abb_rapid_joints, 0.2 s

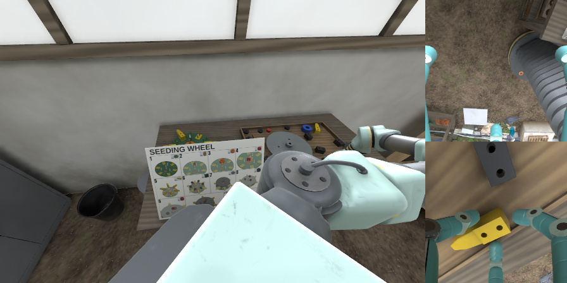R joints 85 140 -120 84 -100 68 -54, -124 -694 860, 0 0 -100, -91 41 0, 46, tips 0 -31 146, 27 15 146, -27 15 146. L joints 117 35 -94 90 -113 128 -79, 496 189 1209, 0 0 -100, 0 -100 0, 142, tips 0 82 147, 71 -41 147, -71 -41 147. Torso joints 409. Base. Head -50 46. Camera 74 -64 1445, 45 -53 -72, -77 -64 0
T_ROB_R: MoveAbsJ [84.9,139.6,-119.6,84.0,-100.2,67.7,-53.7], vmax, fine, tool0;
T_ROB_R: g_MoveTo 45.9;
T_ROB_R: Set_thumb [0.0,-31.1,146.4];
T_ROB_R: Set_index [26.9,15.3,146.1];
T_ROB_R: Set_middle [-26.8,15.2,146.2];
T_ROB_L: MoveAbsJ [117.3,34.8,-93.5,89.7,-112.9,127.5,-78.8], vmax, fine, tool0;
T_ROB_L: g_MoveTo 142.1;
T_ROB_L: Set_thumb [0.0,82.0,146.6];
T_ROB_L: Set_index [71.1,-41.1,146.5];
T_ROB_L: Set_middle [-71.1,-41.0,146.5];
Set_torso [408.8];
Set_base [0.0,0.0,0.0];
Set_head [-50.0,46.0];

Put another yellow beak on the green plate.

T_ROB_R: MoveAbsJ [84.7,139.6,-119.5,84.2,-100.3,67.7,-53.2], vmax, fine, tool0;
T_ROB_R: g_MoveTo 37.0;
T_ROB_R: Set_thumb [0.0,-26.7,146.4];
T_ROB_R: Set_index [23.4,13.8,146.1];
T_ROB_R: Set_middle [-23.3,13.7,146.2];
Set_base [0.1,0.1,0.0];
